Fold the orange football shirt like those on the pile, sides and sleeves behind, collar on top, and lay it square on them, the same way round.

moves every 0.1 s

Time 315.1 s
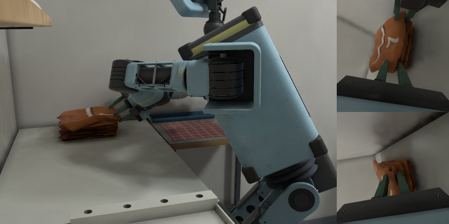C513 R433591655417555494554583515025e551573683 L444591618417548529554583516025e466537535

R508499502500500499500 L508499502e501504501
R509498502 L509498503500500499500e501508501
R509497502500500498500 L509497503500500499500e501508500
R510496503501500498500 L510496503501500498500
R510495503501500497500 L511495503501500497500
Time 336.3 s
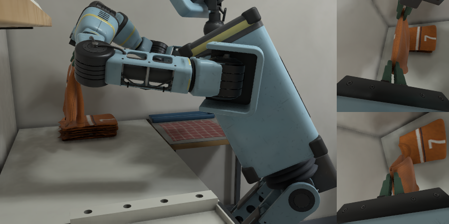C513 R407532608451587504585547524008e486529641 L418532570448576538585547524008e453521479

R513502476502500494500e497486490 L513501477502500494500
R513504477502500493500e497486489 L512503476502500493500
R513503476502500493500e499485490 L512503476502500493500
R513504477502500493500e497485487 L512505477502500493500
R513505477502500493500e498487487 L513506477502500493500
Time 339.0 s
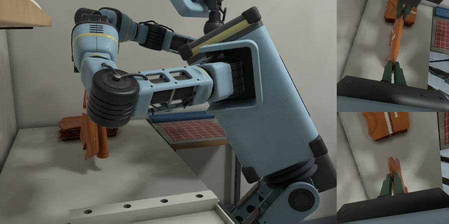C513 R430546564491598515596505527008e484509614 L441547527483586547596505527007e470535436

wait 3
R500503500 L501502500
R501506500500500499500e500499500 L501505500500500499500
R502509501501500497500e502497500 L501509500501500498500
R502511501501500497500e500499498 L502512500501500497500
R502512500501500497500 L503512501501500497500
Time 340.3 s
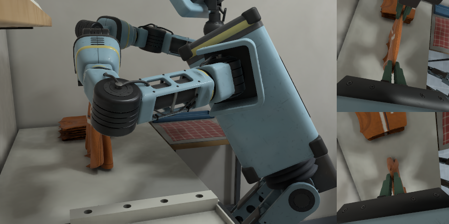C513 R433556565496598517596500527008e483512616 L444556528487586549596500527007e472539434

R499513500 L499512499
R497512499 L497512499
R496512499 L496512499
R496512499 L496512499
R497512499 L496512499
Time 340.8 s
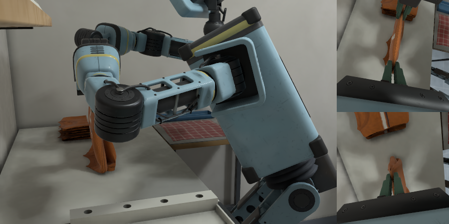C513 R431563565496599517596500527008e482515616 L442563528487586549596499527007e473542433

R497512499 L497512499
R498512499 L498513499
R498512499 L498512499
R498510500 L498509499
R499507500 L499507500
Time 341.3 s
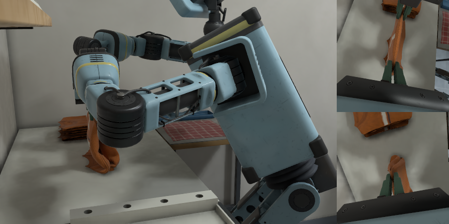C513 R430569564496599517596500527008e481519615 L441569527487586549596499527007e475545432

L499504500
R500501500
hold
hold
hold
R504501501 L504500501499499500500
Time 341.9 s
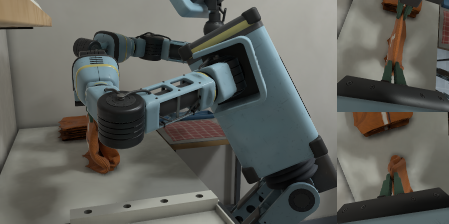C513 R430570564495599517596500527008e481519615 L441570527487586549596499527007e475545432

R509502502 L509501502
R514504504 L514504504498500500500
R517506505 L517506505497501499500e498498502
R518508505 L518508506497501499500
R518508505 L518508506497500499500
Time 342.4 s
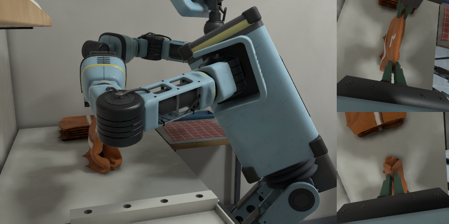C513 R437572566495598517596500527008e482519622 L448572529487588545596500527007e474545433

R518509505 L518510505497500498500
R517510505499500499500 L517510505497500499500
R516511505 L516511505497500499500
R516512505499500499500 L516512505497500499500
R515513504499500499500 L515513504497500498500
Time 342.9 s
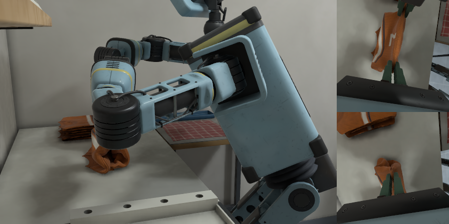C513 R446578569495599516596500527008e483522630 L457578532489591540596500527007e472547436

R515514504498500499500 L515514504497500498500
R514514504498500499500 L515514504497500499500
R514515504498500499500 L514514504496500499500
R514514504498500499500 L513514504497500499500
R514514504498500499500 L513515504497500499500
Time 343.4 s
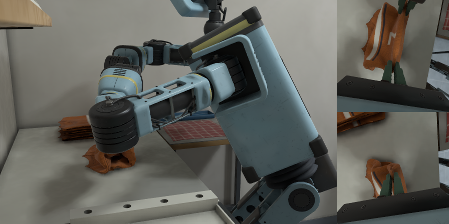C513 R453586571497599512596500527008e484526636 L465586534491593534596500527007e470551440

R514515503498500499500 L514515503497500499500
R513515503498500499500 L514515504497501499500
R513515504 L513515504497500499500
R513515504499500499500 L513515504497500499500
R513515504498500499500 L513515503e498507507
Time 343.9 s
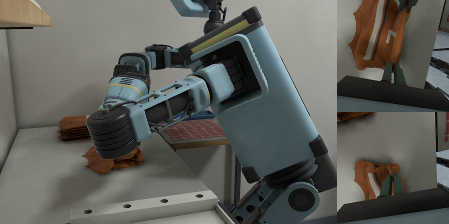C513 R461594573498600509596500527008e486531641 L472594536492595529596500527007e468556445

R513515504498500499500 L513515503498500499500e497507507
R514515504498500499500 L513515504498500499500e497509509
R513514503498500499500 L513514504498500499500
R511511503498500500500 L511511503498500500500
R509507502 L508508502498500500500
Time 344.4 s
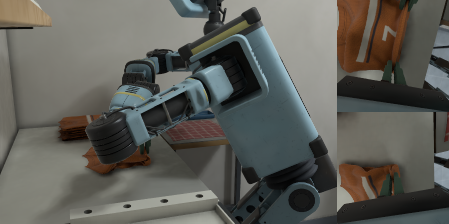C513 R467601575499600505596500527008e488537646 L478602538493596526596500527007e467560449

R504503501
hold
R500500500500500499500 L500500500
hold
hold
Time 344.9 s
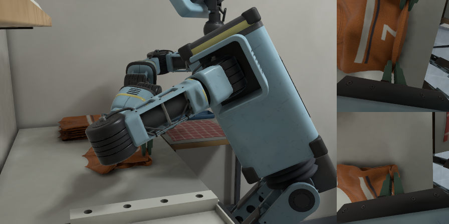C513 R468602575499600505596500527008e488537647 L479603538493597525596500527007e466561450

R500500500500500500510 L500500500500500500511
hold
hold
hold
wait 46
R500500500500500500512 L500500500500500500512
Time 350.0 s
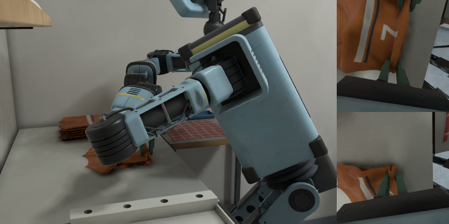C513 R469602575499600505596500527018e488537647 L479603538493597525596500527018e466561450

R499499500
R498498500500500500520 L499498500500500500519
R498495500 L498495499499500500500
R498491499e499491498 L497491499498500499500
R496485499 L496485499498500499500
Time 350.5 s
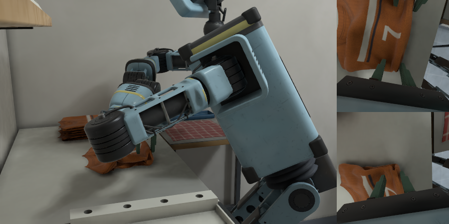C513 R467599575499600505596500527039e488535647 L479600538494597523596500527038e466560451

R494480498 L495479499498500499500
R492478498499500500500 L493477498498500499500
R491479497498500500500 L491479498498500500500
R494487498 L493487498
R498495499
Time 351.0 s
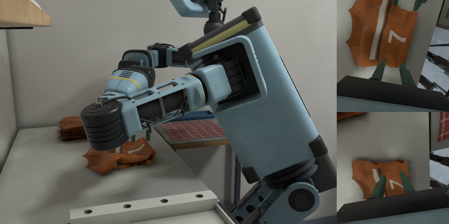C513 R464590574499600503596500527039e488530646 L475590537494598521596500527038e463553452

R500499500
hold
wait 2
R497497501500497501500 L498496498499497499500
R494492501499492501500 L496491496498492499500
R490487502497488501500 L491487494498488499500
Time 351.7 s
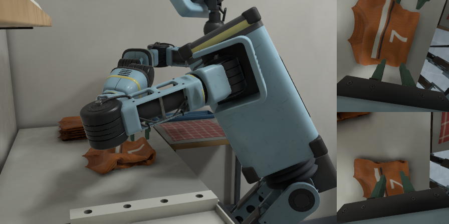C513 R463588574498600502595501533039e488529646 L474588536494598519595500533038e462552453

R487485503497485502500 L488484492497485499500
R485486503497483503500 L487486491497483499500
R486490502498482503500 L489490492498482500500
R487493502500482504500 L489493493499482501500
R489495502501483505500 L490495494499483501500
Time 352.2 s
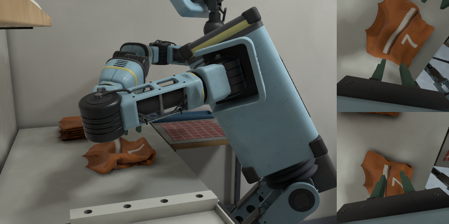C513 R456582575493600497580507560039e489527649 L468582532489599513580501560038e462548452

R490497502502483505500 L492497496500484502500
R491498502502483504500 L492498496500484503500
R491498502502483505500 L492498496500484503500e499495499
R492498501502483505500 L493498496501484503500e500494499
R492499501503483505500 L493498496501484503500e499491499
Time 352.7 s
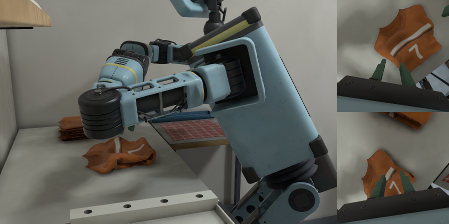C513 R451580577485599498556510582039e490526649 L464581530481598509558504581038e461546452

R492499501503483505500 L493498496501484503500e499487499
R492499501503483505500 L493499496501484503500e499490500
R492498501502484506500 L493498496501484503500e499494501
R492500501502484505500 L494499496500484503500e497493502
R492498501503483505500 L493499496500485504500e498488502
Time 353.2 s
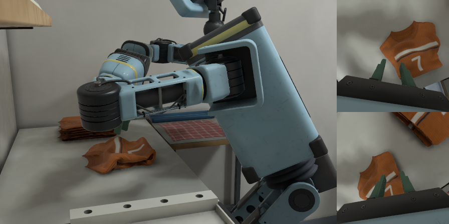C513 R446580577477597497526510596039e490526650 L460580527474596503531505595038e460541452

R492498501503483505500 L493499496501485504500e499490501
R491498501503483506500 L493499496501484504500e498490501
R491500501503484505500 L493500496501484503500e498489502
R491499501502484505500 L493498496501484503500e498490502
R491499501502483505500 L493499496501484503500e498490503
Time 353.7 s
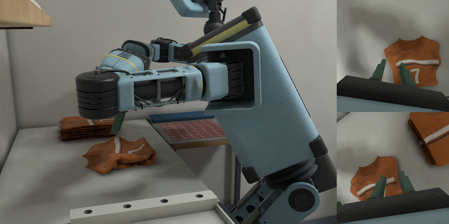C513 R442579578469595494495505600039e491525652 L456579525467594496501505600038e460535453

R492500500503484505500 L494500496501485503500e498489503
R493499500502487505500 L495499496501488503500e499489502
R495500500501490503500e502498503 L496500497500491502500e499490502
R497499500501495502500 L497499499500495501500
R499500500 L499500500
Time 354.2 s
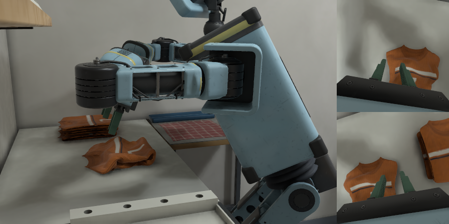C513 R438578578464593490473500596039e492524653 L454579524464593490481503598038e459530454

hold
hold
R497505500500500499500 L497504498500500499500
R492510499500500498500 L494510496501499498500
R488516497501500496500 L490516495502498497500
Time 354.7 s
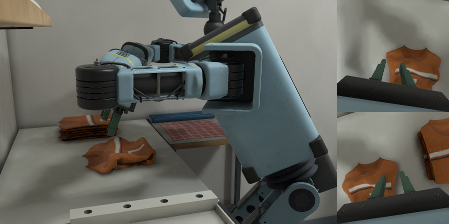C513 R437581578465593490473500596039e491526652 L452581523466593490480503598038e460532452

R485520495502500495500 L487520494503497496500
R485523496502500495500 L487523493503496495500
R486523497502500495500 L488524493503496495500
R489524498502500494500 L491524496502497495500
R492526498501500495500 L495526497502497495500
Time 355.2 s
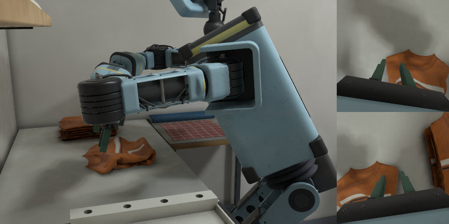C513 R430593576475597493473500596039e487532643 L446593520475597493474500597038e463539447

R494527499501500496500 L498527498502498496500e503510497
R496526500 L500526499501500497500e502509499
R498521500500500499500 L501521500e501508500
R499515500500500499500 L500516500501500499500
R500509500 L500508500
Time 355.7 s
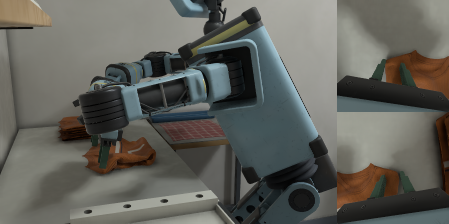C513 R428605575480598494473501596039e485539639 L446605519480598494473500596038e464544446

hold
hold
L500500500
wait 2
R501501500 L500501500
R501502500 L500502501
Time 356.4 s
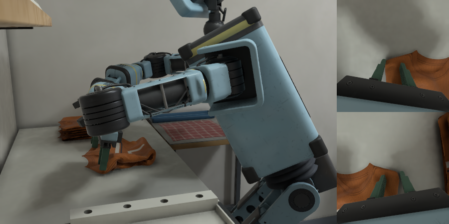C513 R428606575480598494473500596039e486539639 L446606519480598495473499596038e464544446

R502505500 L501504501
R502506500 L501505501
R502507500 L502506501
R502506500 L502506501
R502505500 L501505501
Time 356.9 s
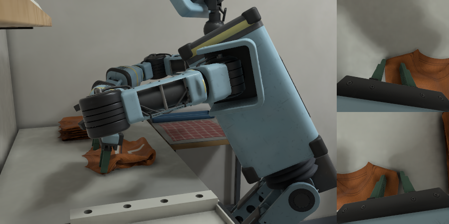C513 R429608575480598494473501596038e486541640 L447609520480598495473499596038e464546447

R502506500 L500504501
hold
L500502500
hold
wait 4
R501505500501500499495 L500502500499501500494
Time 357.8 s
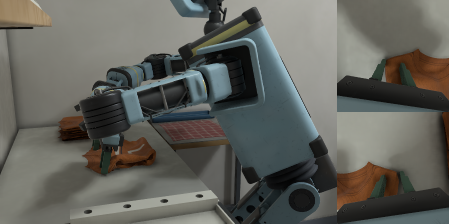C513 R429609575480598493473501596038e486541640 L447609520480598495473499596038e464546447

hold
hold
hold
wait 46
R501505501501499500493 L500502499500500499494
hold
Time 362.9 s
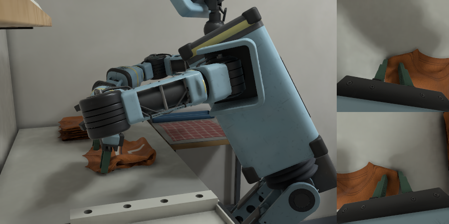C513 R429609575480598493473502596027e486541640 L447609520480598495473499596027e464546447

hold
hold
R500505502502500500494 L500502499499500500493
hold
hold
hold
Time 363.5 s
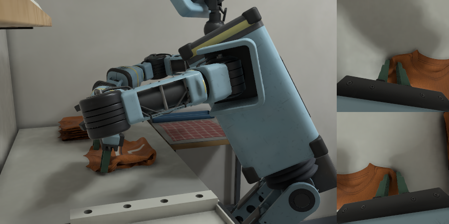C513 R429609575480598493473501596021e486541640 L447609520480598495473499596020e464546447

R500505502501500500493 L500502499500500499494
hold
hold
R500505502501500499495 L500502499499500500495
hold
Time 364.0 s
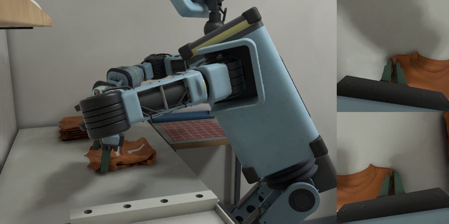C513 R429609575480598493473501596010e486541640 L447609520480598495473499596010e464546447

hold
R500505503501500500497 L500502499499500500497
L500502499499500500497
R499505503
hold
hold
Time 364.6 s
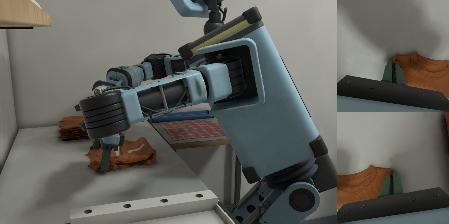C513 R429609574480598493473502596006e486541640 L447609520479598495473499596006e464546447

R500505503502500500490
hold
hold
hold
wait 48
R500499503501501500500 L500496499
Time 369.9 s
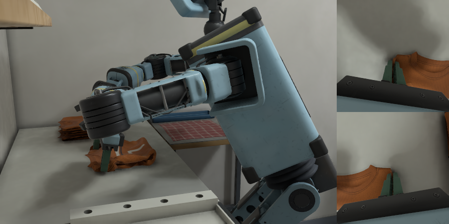C513 R429608574480598493473501596005e486541640 L447609520480598495473499596006e464546447

R500491503501501501500 L500488499500500501500
R500480503500500502500 L501479499
R501472502500500502500 L502472498500500502490
R501468501500500502500 L501469499501500502500e500483497
R501468501500500502500 L501469499501500503500
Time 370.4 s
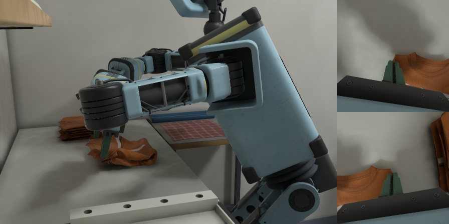C513 R430596575477597493473501596005e486535642 L447596520476597497474497596004e464541446

R500468502500500503500 L501469499500500504500
R501467501500500504500 L501469499500500504500
R501467501499500504500 L501468499501501504500
R501467501499500504500 L501468498501501504500
R501468501499500504500 L501469498501501504500e502484498
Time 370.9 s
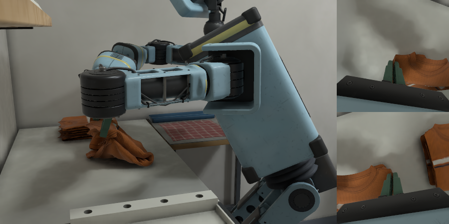C513 R431579575470595491473501596005e488527646 L448579520468595499475493597004e464533444

R501468501500501504500 L500469499500501504500e501482498
R501467501500501504500 L500468499500501504500e501483499
R501468502499500504500 L501468499501500504500e502483498
R501468502499500504500e505481504 L501468499501500504500e502484499
R501467501500500503500 L501468499500501504500
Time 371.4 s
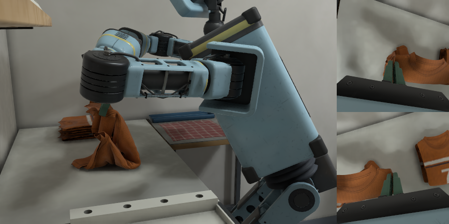C513 R432564575464593489473501596005e490518648 L448564520462592501477489597004e465524443

R501467501500500503500 L501469499500501504500
R501469501499500503500 L501470499501501504500
R501474501499500503500 L500474499
R501481502 L500481499500500502500
R500489502 L500490499
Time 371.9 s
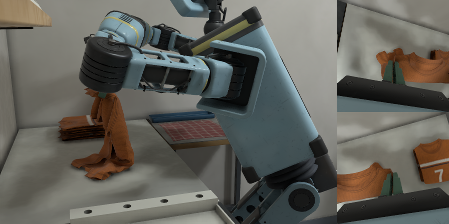C513 R433549575460591488472501596005e492511649 L448549519456590502479487597004e466518444

hold
hold
hold
hold
hold
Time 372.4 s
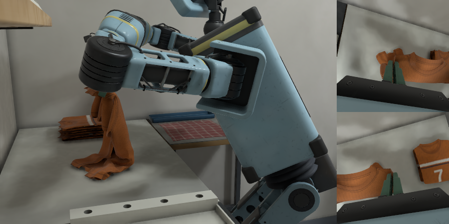C513 R433549575460591488472501596005e492511649 L448549519456590502479487597004e466518444

hold
hold
hold
hold
hold
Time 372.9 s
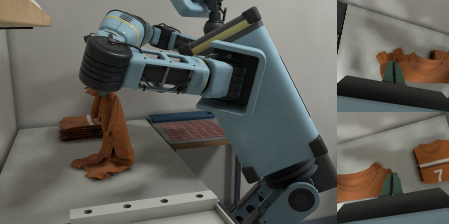C513 R433549575460591488472501596005e492511649 L448549519456590502479487597004e466518444

hold
hold
hold
hold
hold
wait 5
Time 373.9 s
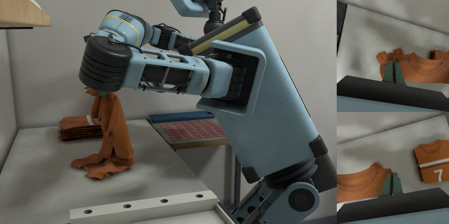C513 R433549575460591488472501596005e492511649 L448549519456590502479487597004e466518444

B495498500
B484495500
R502499501501501501500 B471491500
B459487500
B449484500
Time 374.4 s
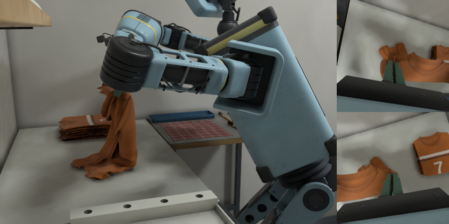C513 R447549576460591488473501596005e504511649 L462549520456590502479487597004e477518445

B443483500
B441482500
B441482500
B445482500
B452484500
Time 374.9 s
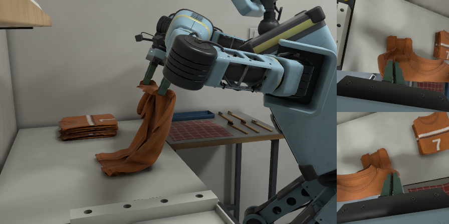C513 R480549578459591488473500596005e536511652 L496549523456590502479487597004e510518447

B461488500
B472492500
B485496500
hold
hold
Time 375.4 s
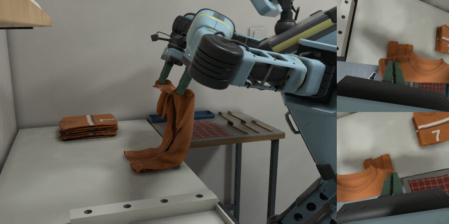C513 R491549579459591488473500596005e550511653 L506549523456590502479487597004e524518448

hold
hold
hold
hold
hold
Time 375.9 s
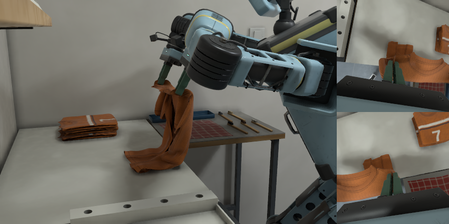C513 R490549579459591488473501596005e550511653 L506549523456590502479487597004e523518448

hold
hold
R500500500500500500500
R500500500 L500500500
hold
hold
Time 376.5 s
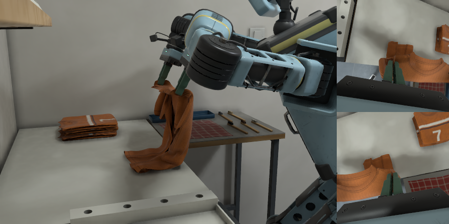C513 R490549578460591488473501596005e550511653 L506549523456590502479487597004e523518448

hold
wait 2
R499494503 L500494501
R499487504499500501500 L499488503500500501500
R498479506498499502500 L499480505501501502500e501486504
R497475508498499502500 L499475506501501503500e504478502
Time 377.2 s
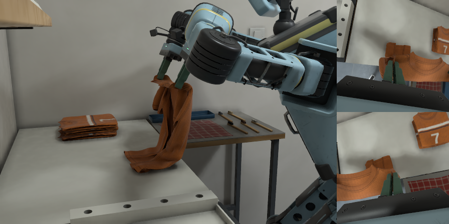C513 R490543580458590485472503596005e551509654 L505543525454589504480486597004e523515449

R497472508498499502500 L499472506e504476504
R498471508498499502500 L499472506500500502500e504476506
R498471508498499502500 L498472506500501503500e506476504
R497471508498499502500 L498472506501501503500
R497471507498499502500 L499472505501501503500
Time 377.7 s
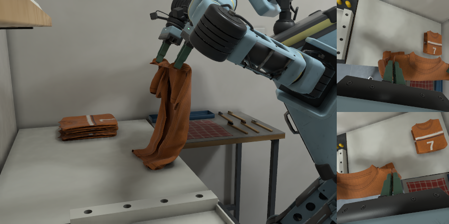C513 R489528583456588480470506595005e554505656 L505528528450586505482484597004e526503452

R498471507498500502500 L498471505501501503500
R498470508498499502500 L498471505501501503500
R498470508498499502500 L499472506501501503500
R499471507498499502500 L499472506502502503500
R499471507498499502500 L500471505502502503500e505487503
